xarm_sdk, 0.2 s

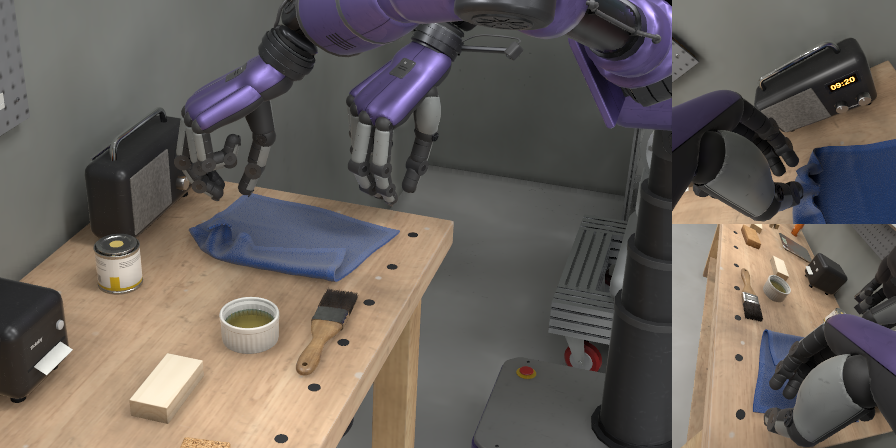R 465 379 94, 0 0 -100, 53 85 0, 29, tips 26 54 218, 42 110 219, 11 110 220, -17 71 115, -38 68 104. L 709 539 129, -2 1 -100, -94 -35 1, 23, tips 27 -58 217, 41 -107 219, 11 -107 219, -17 -70 115, -37 -69 104. Camera -31 2022 940, 31 -82 -48, -94 -35 0
right.set_servo_cartesian([465.1, 379.4, 94.5, 179.7, -0.1, 148.3])
right.set_gripper_position(148)
right.move_thumb(26.1, 54.0, 217.6)
right.move_index(41.6, 109.5, 219.4)
right.move_middle(10.7, 109.5, 219.6)
right.move_ring(-17.3, 70.6, 115.4)
right.move_little(-37.7, 68.5, 103.9)
left.set_servo_cartesian([709.4, 539.0, 128.5, 179.2, 0.7, -69.8])
left.set_gripper_position(116)
left.move_thumb(26.6, -58.0, 217.1)
left.move_index(41.2, -107.2, 218.7)
left.move_middle(11.2, -106.9, 218.6)
left.move_ring(-17.3, -70.3, 114.8)
left.move_little(-37.2, -68.6, 103.8)

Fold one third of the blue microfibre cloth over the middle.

right.set_servo_cartesian([465.1, 379.5, 94.4, 179.8, -0.1, 148.3])
right.set_gripper_position(150)
right.move_thumb(26.2, 54.2, 217.8)
right.move_index(41.6, 109.7, 219.5)
right.move_middle(10.7, 109.7, 219.7)
right.move_little(-37.3, 68.5, 104.1)
left.set_servo_cartesian([722.2, 547.8, 114.6, 179.9, 0.0, -77.8])
left.set_gripper_position(81)
left.move_thumb(26.9, -63.1, 215.7)
left.move_index(40.8, -103.9, 218.7)
left.move_middle(10.8, -103.6, 217.7)
left.move_ring(-17.3, -70.7, 112.9)
left.move_little(-37.0, -68.6, 102.1)
